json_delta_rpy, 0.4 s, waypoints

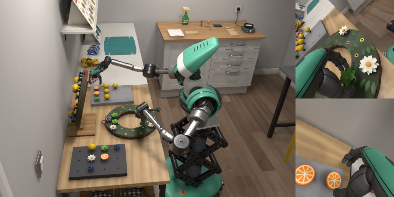R 714 -449 92, 0 0 -100, 97 -25 0, 62, tips 15 8 124, 24 85 126, 6 85 126, -10 40 66, -21 39 59. L 391 67 73, 1 -1 -100, 7 100 0, 41, tips 16 -18 124, 24 -74 125, 7 -74 125, -10 -43 56, -22 -42 51. Base. Camera 583 1560 1271, -12 -82 -56, -99 13 2

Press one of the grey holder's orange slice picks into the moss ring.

{"right": {"position": {"x": 0.1, "y": 0.0, "z": -0.1}, "index": {"index_x": 0.0, "index_y": 0.2, "index_z": 0.0}, "middle": {"middle_x": 0.0, "middle_y": 0.2, "middle_z": 0.0}, "ring": {"ring_x": 0.0, "ring_y": -0.1, "ring_z": -0.6}, "little": {"little_x": 0.1, "little_y": 0.0, "little_z": -0.2}}, "left": {"position": {"x": 1.5, "y": -1.5, "z": -7.2}, "grip": 0.27, "thumb": {"thumb_x": 0.7, "thumb_y": -11.9, "thumb_z": -2.0}, "index": {"index_x": -0.8, "index_y": 5.8, "index_z": -1.0}, "middle": {"middle_x": 0.0, "middle_y": 7.0, "middle_z": -2.0}, "ring": {"ring_x": -0.1, "ring_y": 0.6, "ring_z": 0.3}, "little": {"little_x": 0.5, "little_y": 0.4, "little_z": 0.2}}}
